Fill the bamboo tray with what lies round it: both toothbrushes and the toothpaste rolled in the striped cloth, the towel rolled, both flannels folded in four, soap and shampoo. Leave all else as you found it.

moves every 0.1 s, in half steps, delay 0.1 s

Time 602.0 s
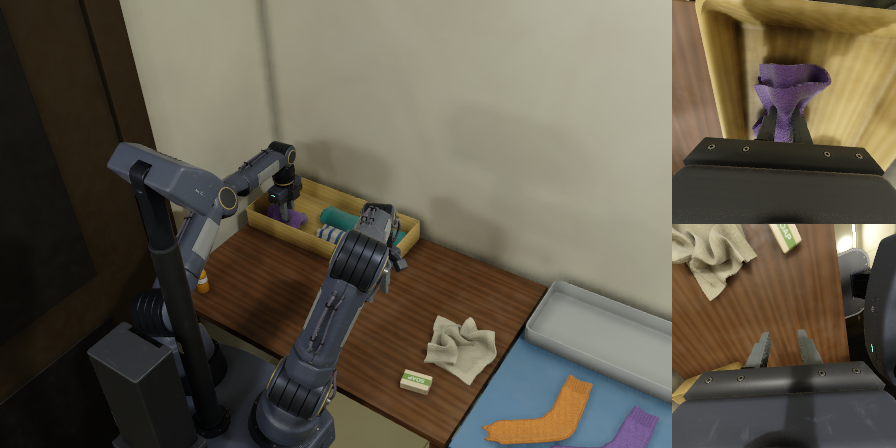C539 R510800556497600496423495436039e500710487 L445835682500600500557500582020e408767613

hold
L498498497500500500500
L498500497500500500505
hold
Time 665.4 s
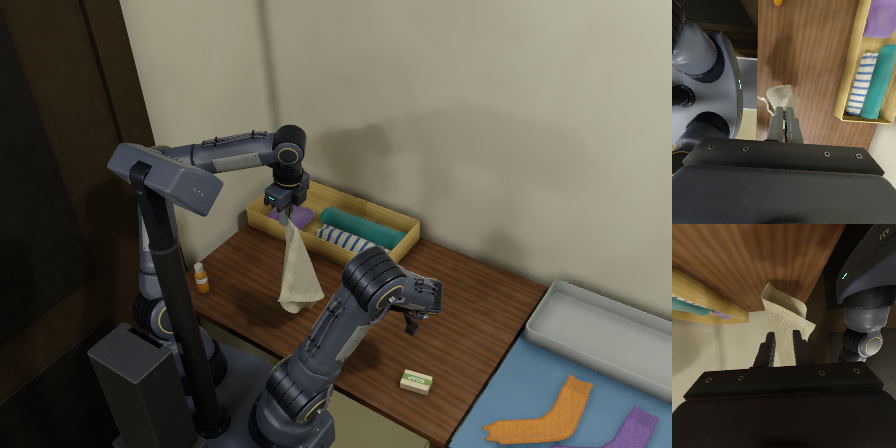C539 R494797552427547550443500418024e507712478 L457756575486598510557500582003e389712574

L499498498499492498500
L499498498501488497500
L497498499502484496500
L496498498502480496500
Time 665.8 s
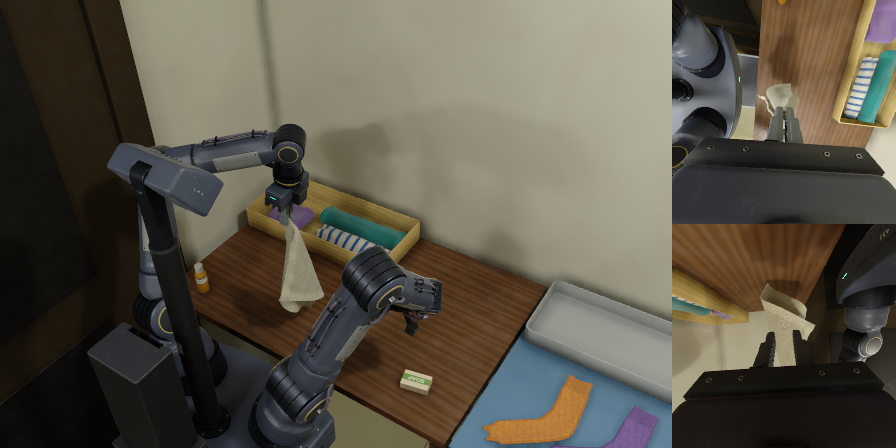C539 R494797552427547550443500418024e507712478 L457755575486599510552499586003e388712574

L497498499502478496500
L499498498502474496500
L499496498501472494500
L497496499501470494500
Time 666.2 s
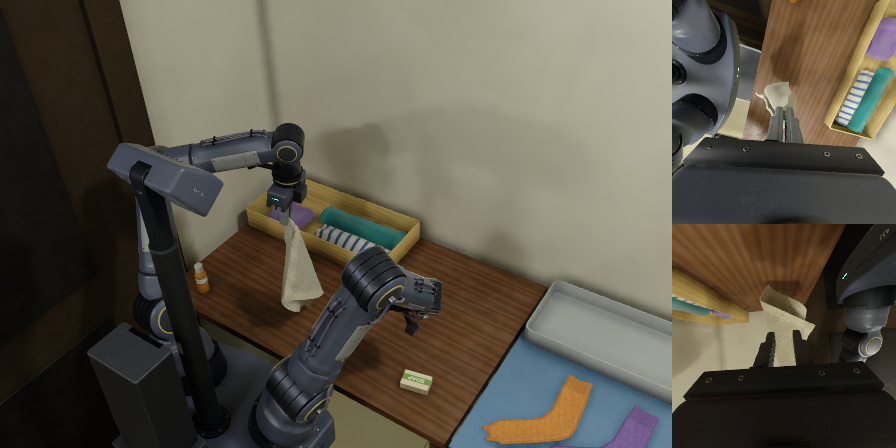C539 R494797552427547550443500418024e507712478 L457755575487599509537497593003e388712573

L497496499503468493500
L499496498503466493500
L499496498501464494500
L497496499501462494500
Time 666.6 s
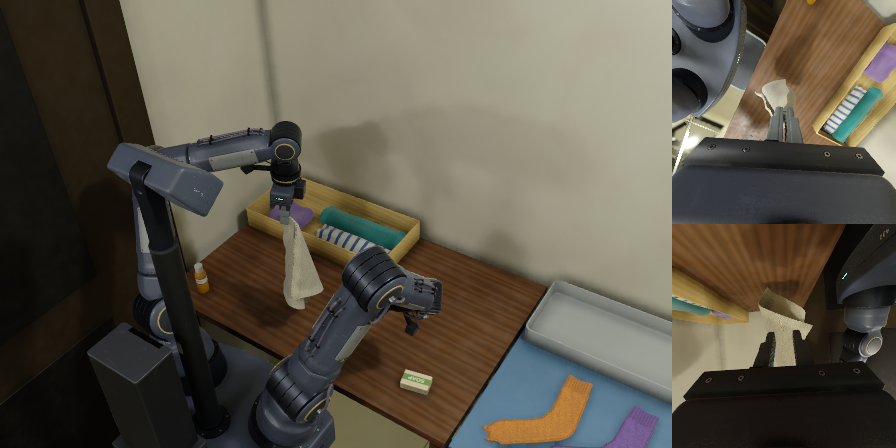C539 R494797552427547550443500418024e507712478 L457755575490599507514494599003e386711571

L497496499501462494500
L496496498501462494500
L498496497501460494500
L499496498501460494500
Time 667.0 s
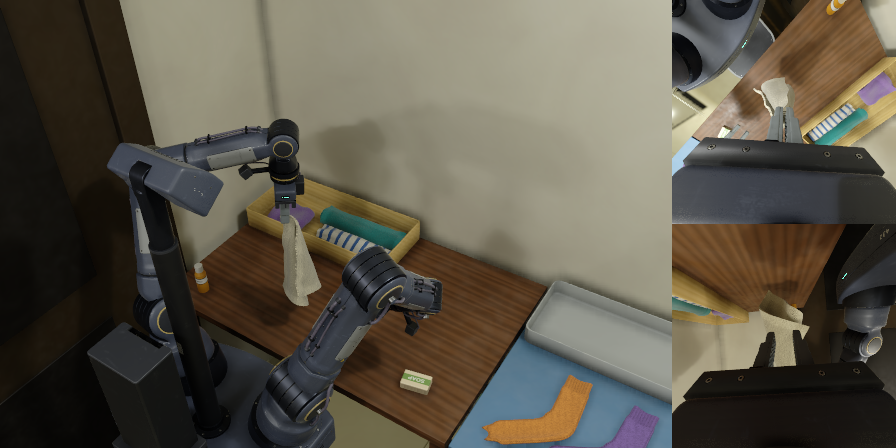C539 R494797552427547550443500418024e507712478 L457754575492600505486494599003e385710570

L498496501501460494500
L497496499501460494500
L496496498501460494500
L497496499499462496500
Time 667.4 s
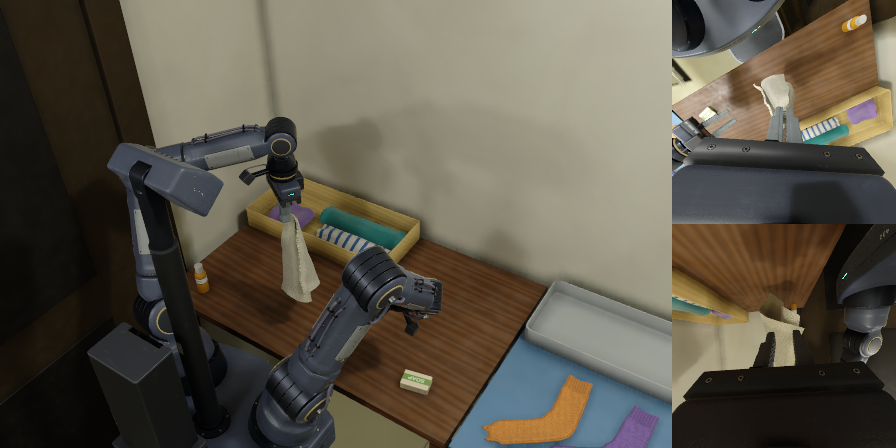C539 R494797552427547550443500418024e507712478 L457754575494600504458494590003e384709568

L497498499499464496500
L499498498499466496500
L499496498499466496500
L497496499499468496500
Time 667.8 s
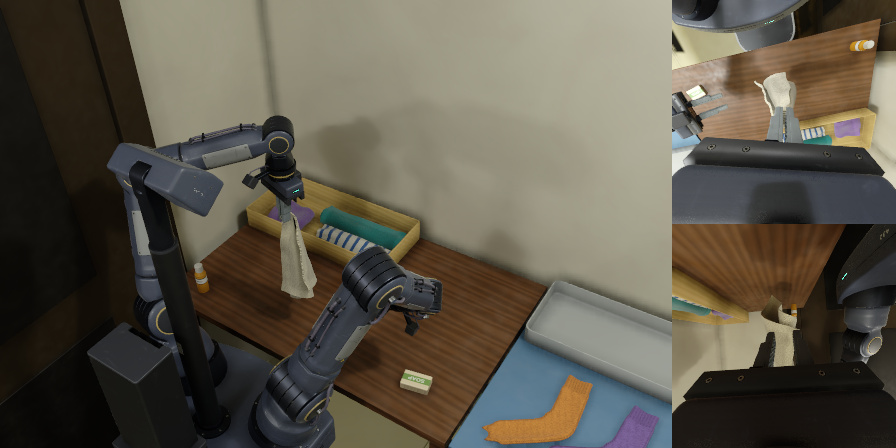C539 R494797552427547550443500418024e507712478 L457753575496600502436496577003e382709567

L497496499499470496500
L497496499498472497500
L499498498498476497500
L499498498499480498500
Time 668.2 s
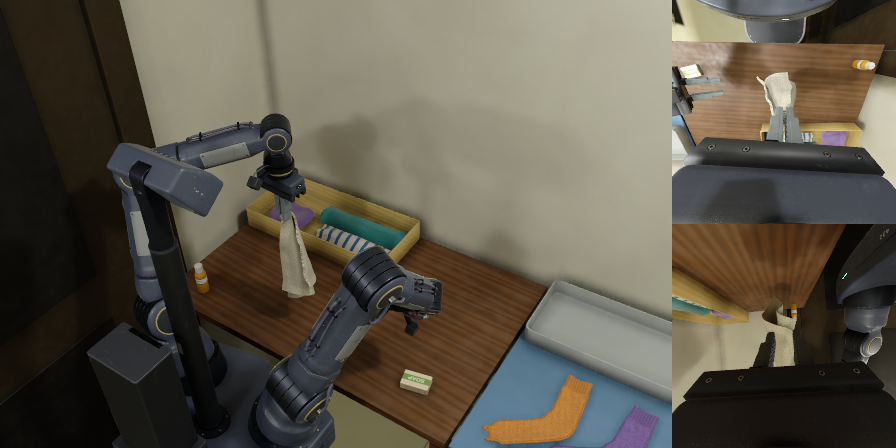C539 R494797552427547550443500418024e507712478 L457753575499600500421499562003e381708566

L497498499499484498500
L497498499499486498500
L497498499500490500500
L498498497500492500500
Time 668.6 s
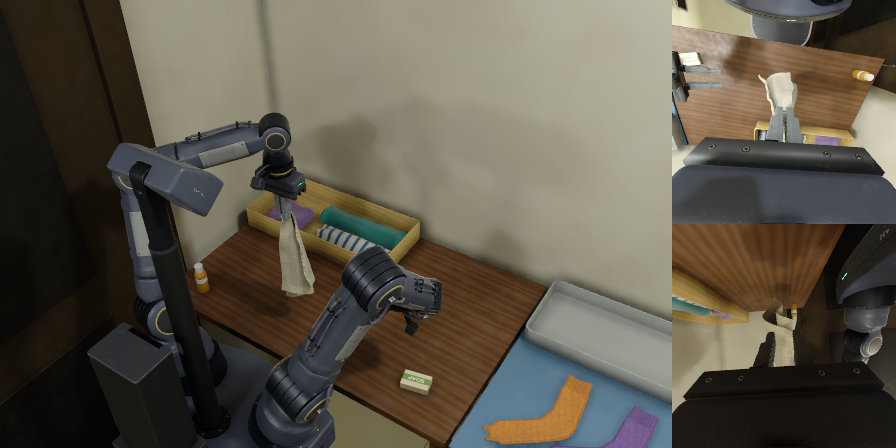C539 R494797552427547550443500418024e507712478 L457752575500600500415500552003e381708565

hold
hold
hold
hold
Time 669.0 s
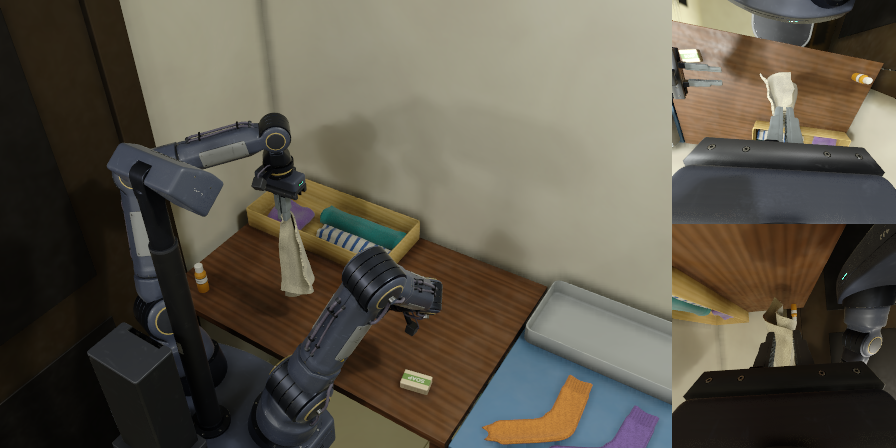C539 R494797552427547550443500418024e507712478 L457752575500600499414500550003e381708565

hold
hold
R495498503502500499504 L497498499502496499500
R492496506 L497498499502492499500
R486496512 L499500498500488500500
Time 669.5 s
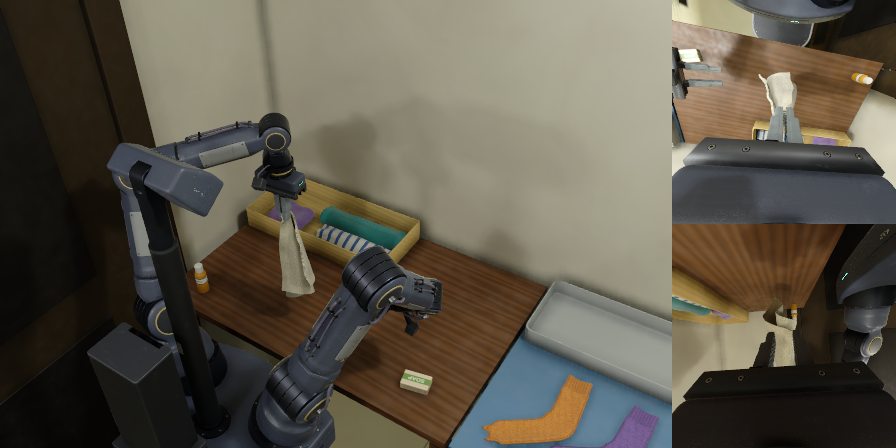C539 R493797552428547550443500418024e507712478 L457752575500600500413500550003e381708565

R481496518501500502500 L499500498500482500500
R475496524 L499500498500476500500
R474494525501500502500 L496498498500474500500
R472492529501500502500 L496498498500472500500
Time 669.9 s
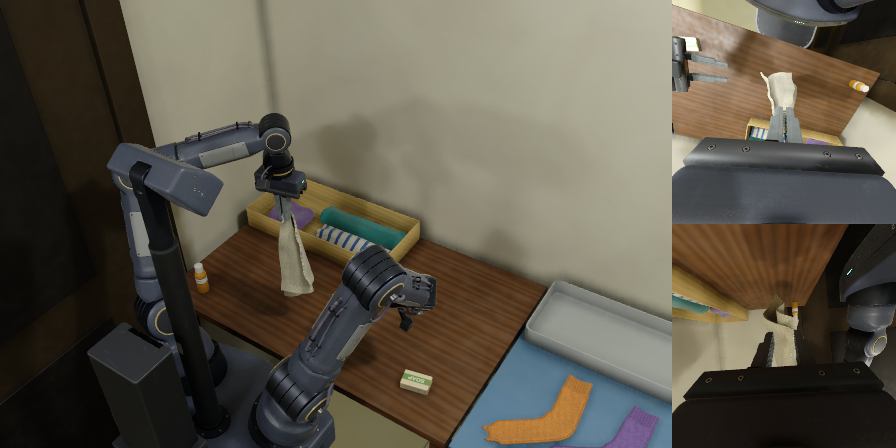C539 R490796556427546550443500418028e507712479 L457753575500600500408500539003e381708564

R470494531501500502500e498500521 L497498499502470499500
R470494531501500502500 L499500498502470499500
R473494528501500502500 L497500499500472500500
R477494526 L499498498500474500500
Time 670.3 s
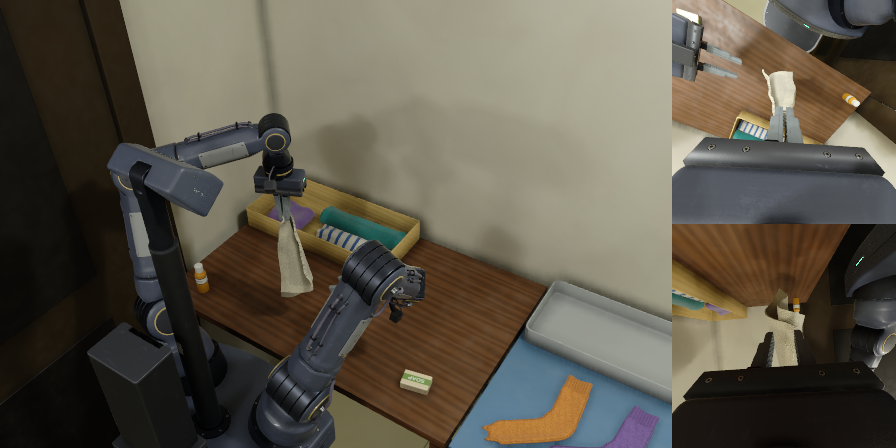C539 R484795563426545550443500418028e506712483 L457753575500600500402500519003e381708564

R479494519 L499498498500478500500
R483496514503500501500 L499498498502484499500
R490498510 L497498499502490499500
hold
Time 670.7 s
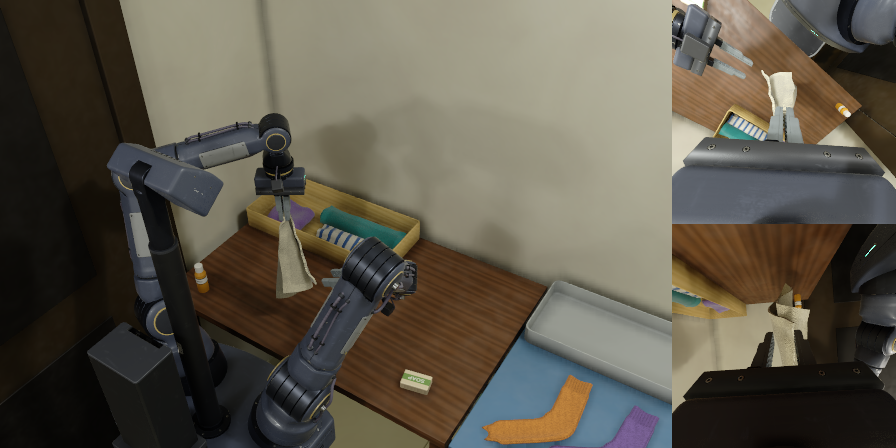C539 R480794567426544551443500418028e507713485 L457753575500600500400500504003e381708563

L499500498
hold
hold
hold
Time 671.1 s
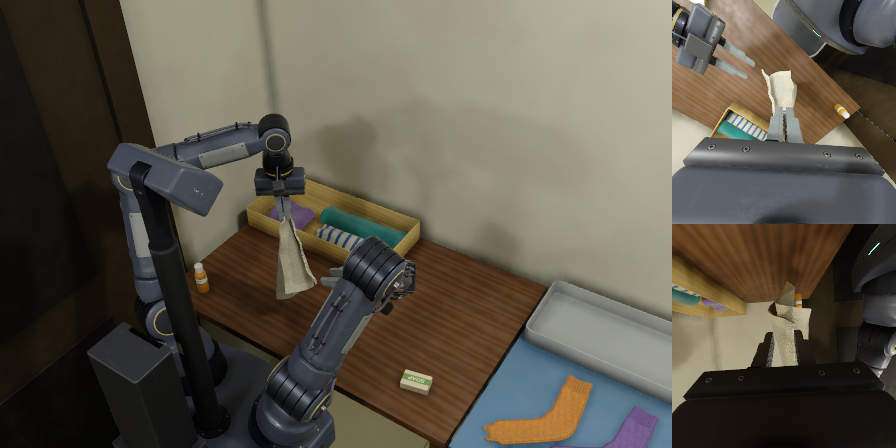C539 R480794568426544551443501418028e507713485 L457753575500600501400500502003e381708563

hold
hold
hold
hold
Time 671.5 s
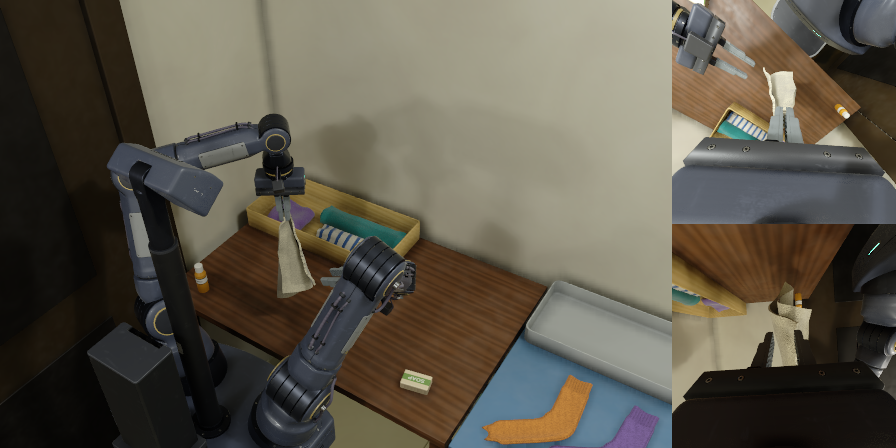C539 R480794568426544551443501418028e507713485 L457753575500600501400500502003e381708563

hold
hold
hold
hold
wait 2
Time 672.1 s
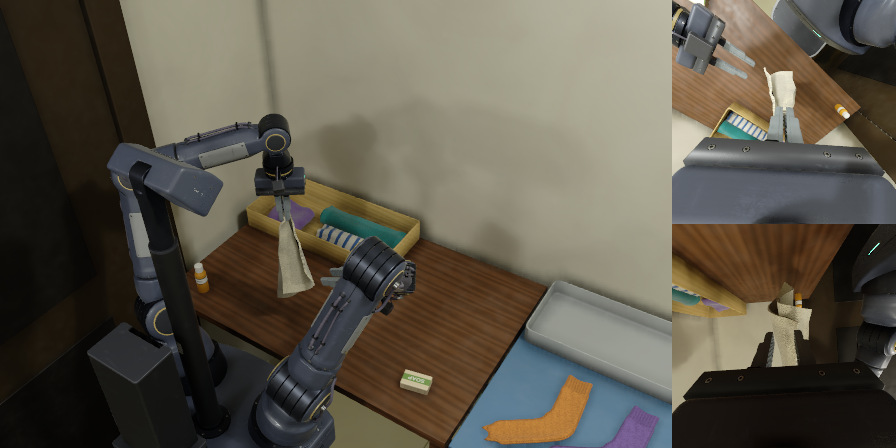C539 R480794568426544551443501418028e507713485 L457753575500600501400500502003e381708563

hold
hold
hold
hold
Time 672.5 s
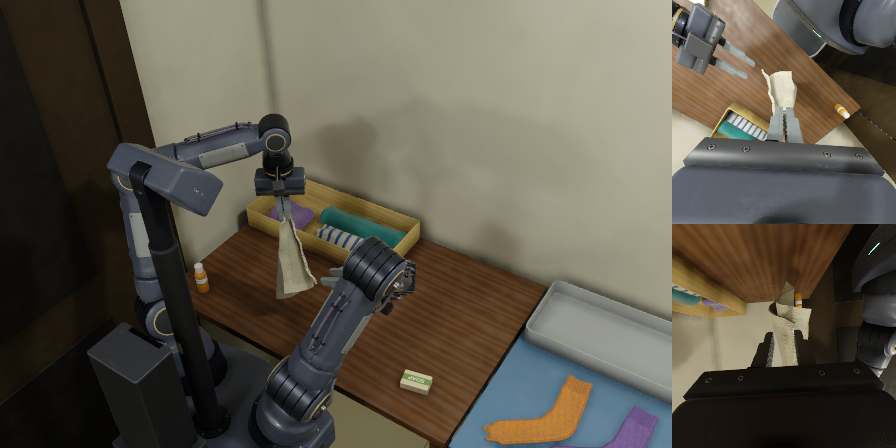C539 R480794568426544551443501418028e507713485 L457753575500600501400500502003e381708563

hold
R493498497
R488500494
R482502491498500501500
R479504490
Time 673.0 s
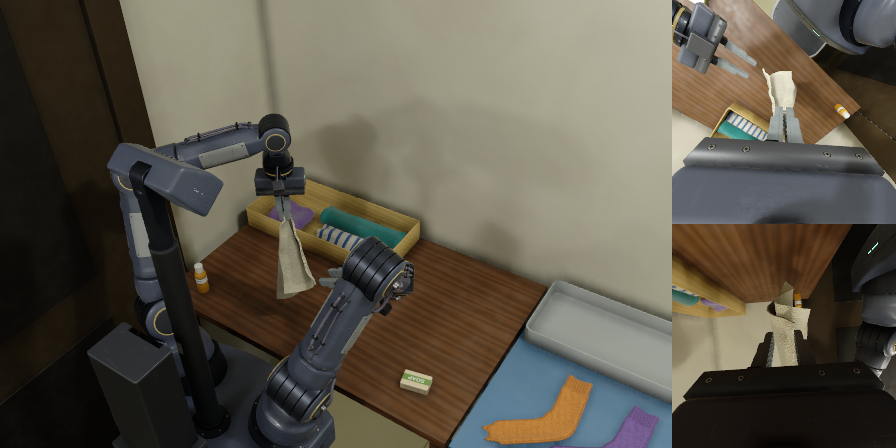C539 R478795567426544551443501418028e507713485 L457753575500600501400500502003e381708563

R478506493
R479506498
R480506502
R481508508
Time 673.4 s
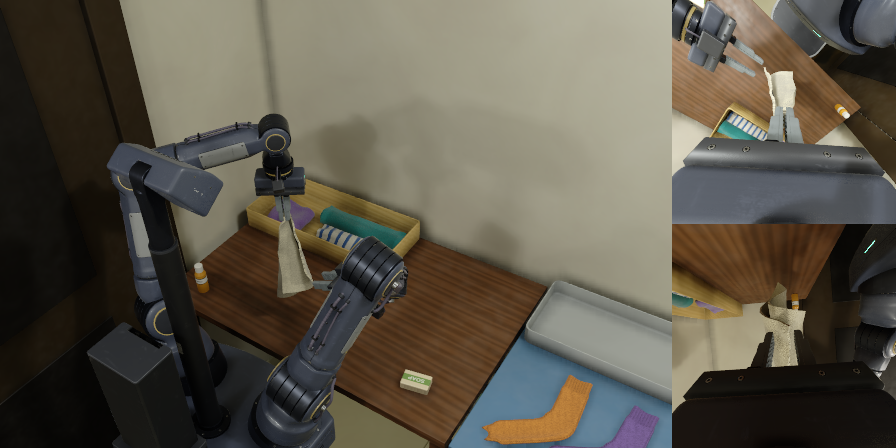C539 R474796566426544551443500418028e506712485 L457753575500600501400500502003e381708563

R481510511
R479510512
R479510512
R481510511
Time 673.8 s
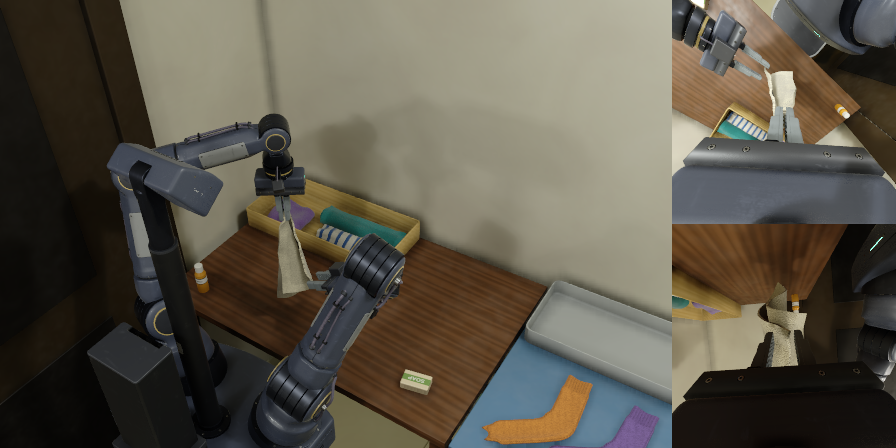C539 R470798569426544551443500418028e507713488 L457753575500600501400500502003e381708563

R484506509
R489504505
R494502502
R497500499
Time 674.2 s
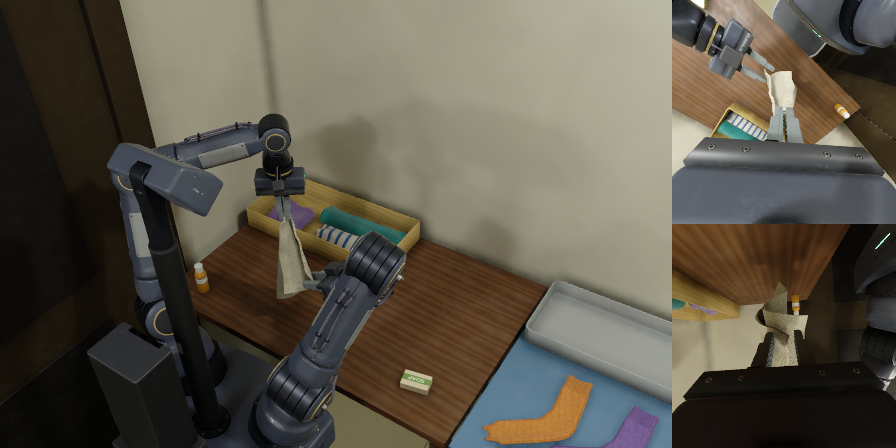C539 R468800571426544551444500417028e508714490 L457753575500600501400500502003e381708563

hold
hold
hold
hold
hold
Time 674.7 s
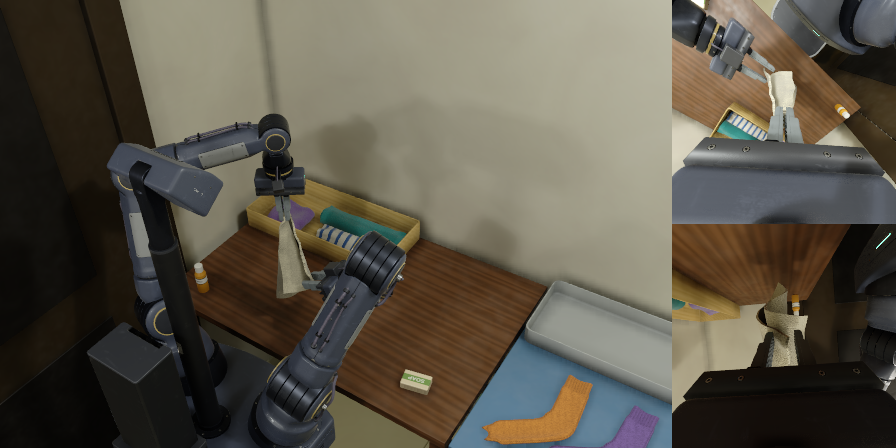C539 R468800571426544551443500418028e508714491 L457753575500600501400500502003e381708563

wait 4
R497498499500500500472
hold
hold
R499500498
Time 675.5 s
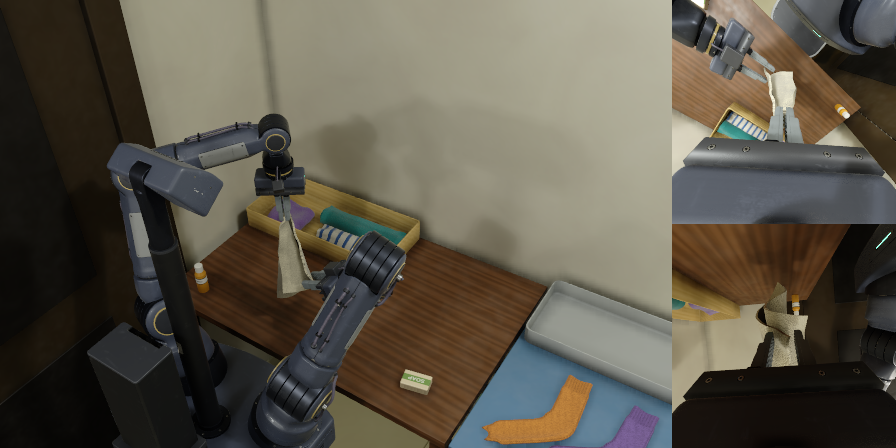C539 R468799571426544551443500418028e508714491 L457753575500600501400500502003e381708563

hold
hold
hold
hold
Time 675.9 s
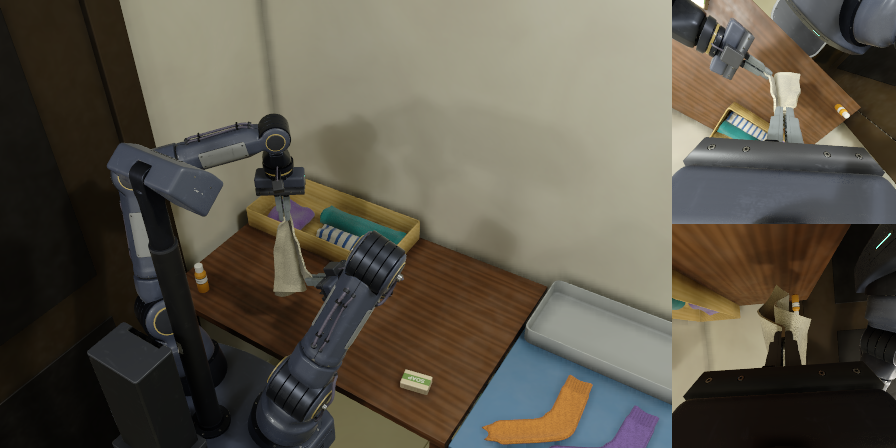C539 R468800571426544551443500418003e508714491 L457753575500600501400500502003e381708563

hold
hold
R500498500
R500498500500502500500
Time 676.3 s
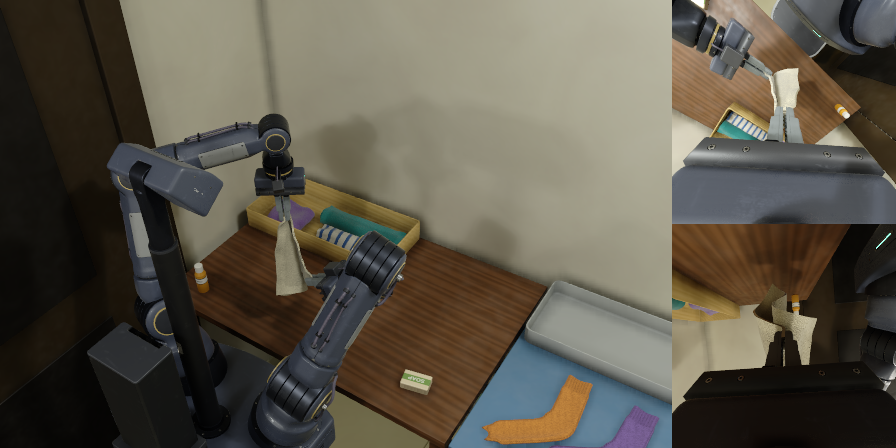C539 R468800571426544551443500418003e508714491 L457753575500600501400500502003e381708563

hold
hold
hold
hold
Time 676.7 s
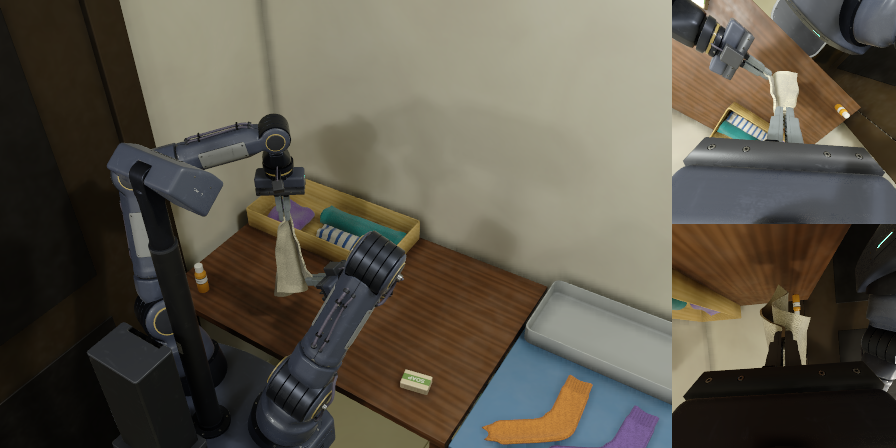C539 R468800571426544551443499418003e508714491 L457753575500600501400500502003e381708563

hold
hold
hold
hold
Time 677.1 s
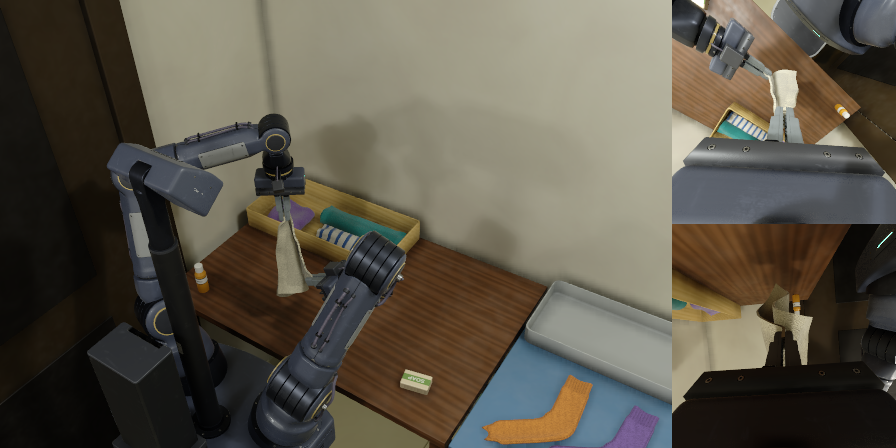C539 R468800571426544551443499418003e508714490 L457753575500600501400500502003e381708563

hold
hold
R501498497 L496500498
R502498496501500497500 L496500498500504500500e497502507
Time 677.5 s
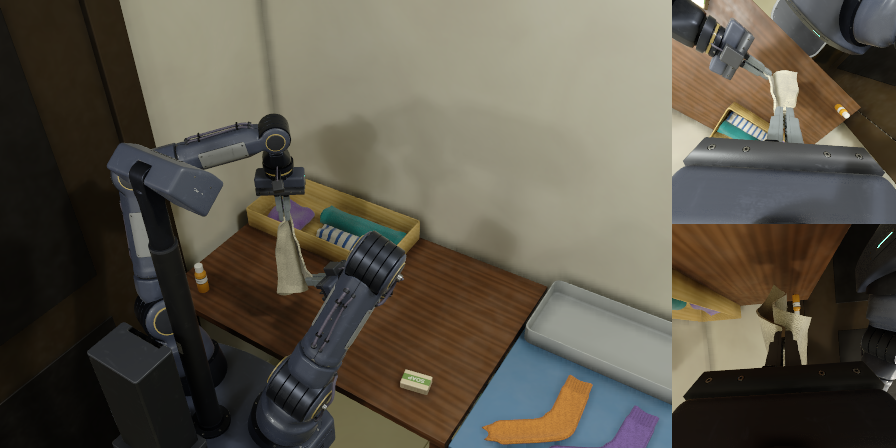C539 R468800571426544551443499418003e508714490 L457753575500600501400500502003e381708563

R504496492499500496500 L494502499499510498500
R505496489497500495500 L493504500500516500500
R508494487495500493500 L492506498500520500500
R511494485494500492500 L492508498500524500500
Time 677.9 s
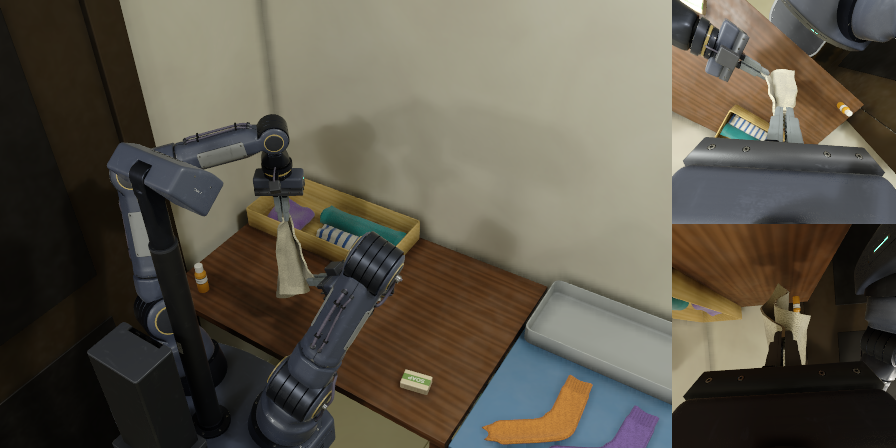C539 R469799570427546551443500418003e507713489 L456753575500600500400500508003e380708564

R513492484494500492500 L490508500498526501500
R513492484493500490500 L488510501498530501500
R515492483495500489500 L487510499500532500500
R515492483495500489500 L487510499500534500500
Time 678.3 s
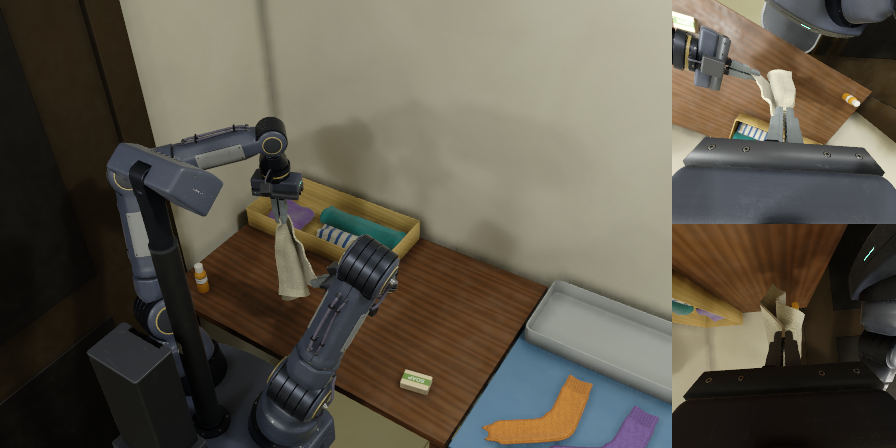C539 R472798567430552549443500418003e504711484 L455755575500600500404500526003e378708564

R514492481493500490500 L487510499500534500500
R512490482492500488500 L487512502500534500500
R510490483492500488500 L488510501500532500500
R510490486492500488500 L488510501500532500500
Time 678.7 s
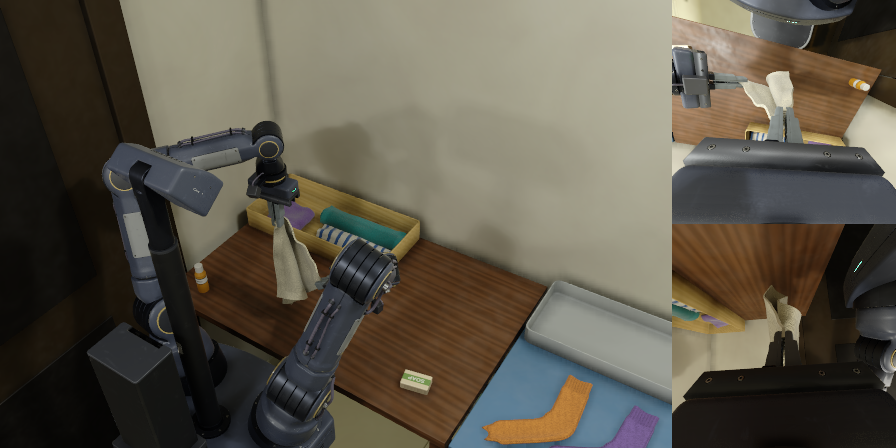C539 R475796563434560546443500418003e501709479 L452758576500600500413500549003e375708563

R508490487493500490500 L488510501500532500500
R506488488493500490500 L487510502500532500500
R505488487492500488500 L487510499500532500500
R504488485492500488500 L486512500500532500500
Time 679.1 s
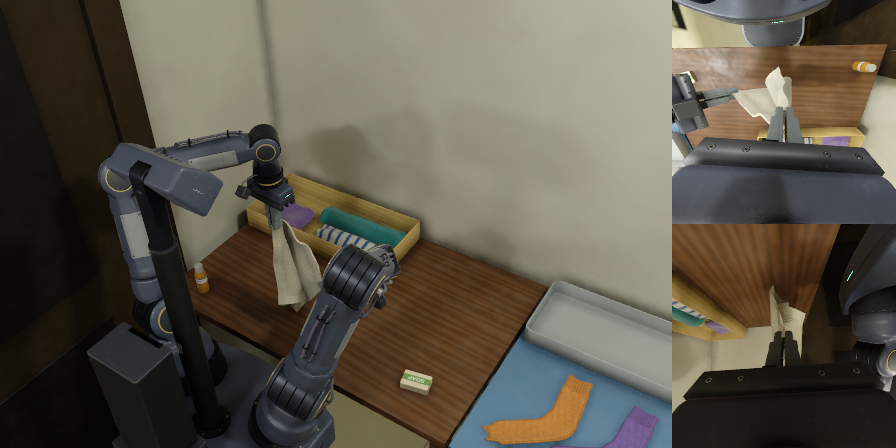C539 R477794561439567543443500418003e498708475 L450760576500600500426500568003e373708562

R506486484492500488500 L487512502500532500500
R507484485491500487500 L487512502500534500500
R505484487491500487500 L487512502501536497500
R505484487491500487500 L484512501501536497500
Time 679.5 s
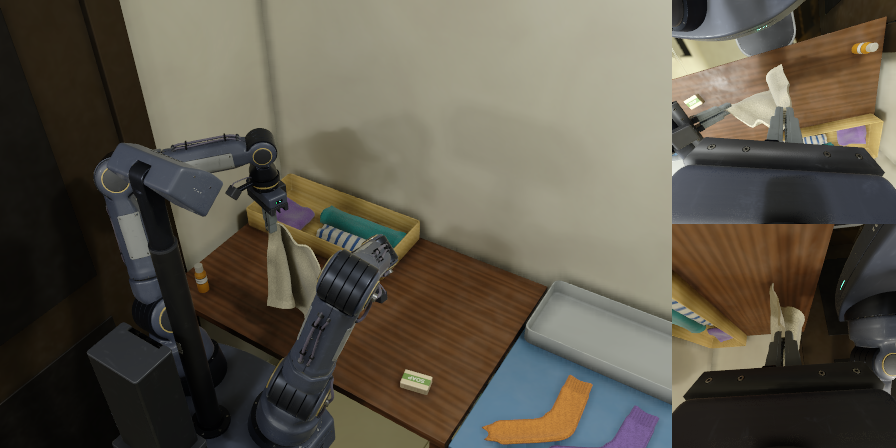C539 R478792558445575538443500418003e495707470 L448763577500600500444500583003e371708561

R504484485491500487500 L484512501500536500500
R504482488491500487500 L485512503501536502500
R504484488490500485500 L487514502500536500500
R504484488490500485500 L485514503500534500500
